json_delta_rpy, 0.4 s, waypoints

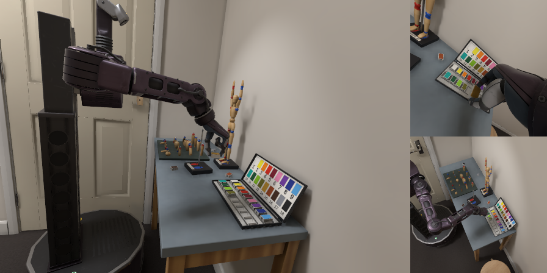R 340 -511 156, 0 0 -100, 94 -34 0, 15, tips 12 20 104, 12 57 105, 6 38 53, -9 35 47, -18 35 43. Base. Camera -20 -992 345, 53 82 -22, 85 -52 12

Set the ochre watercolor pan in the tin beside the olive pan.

{"arm": {"position": {"x": 40.1, "y": -38.1, "z": -77.6}, "rotation": {"roll": -0.5, "pitch": -0.2, "yaw": 2.8}, "grip": 0.02, "thumb": {"thumb_x": 1.5, "thumb_y": 13.0, "thumb_z": -2.8}, "index": {"index_x": 1.7, "index_y": -12.3, "index_z": -3.2}, "ring": {"ring_x": -0.3, "ring_y": -0.6, "ring_z": 0.7}, "little": {"little_x": 0.3, "little_y": 0.0, "little_z": -0.1}}, "base": {"forward": -0.5, "left": -0.4, "turn_left": -0.1}}
